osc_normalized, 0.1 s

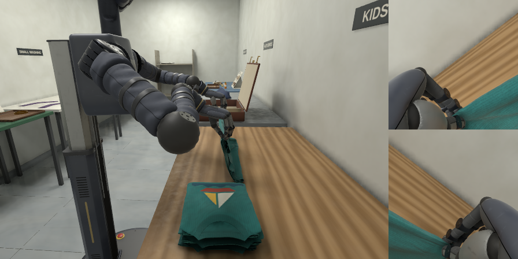R 450 -149 180, 28 -5 -96, 94 -18 29, 0, tips 15 38 124, 22 51 126, 5 52 126, -12 47 122, -27 49 109. L 526 253 179, 28 -5 -96, -94 19 -29, 0, tips 15 -37 126, 21 -52 126, 7 -51 127, -12 -47 122, -28 -49 109. Base. Camera 261 -907 443, 9 95 -29, 99 -10 -2

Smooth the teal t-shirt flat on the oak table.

[0.043, -0.010, 0.079, -0.004, -0.024, 0.000, 1.00, 0.000, 0.000, 0.000, 0.000, 0.000, 0.000, 0.000, 0.000, 0.000, 0.000, 0.000, 0.000, 0.000, 0.000, 0.000, 0.044, -0.008, 0.076, -0.004, -0.025, 0.000, 1.00, 0.000, 0.000, 0.000, 0.000, 0.000, 0.000, 0.000, 0.000, 0.000, 0.000, 0.000, 0.000, 0.000, 0.000, 0.000, 0.000, 0.000, 0.000]
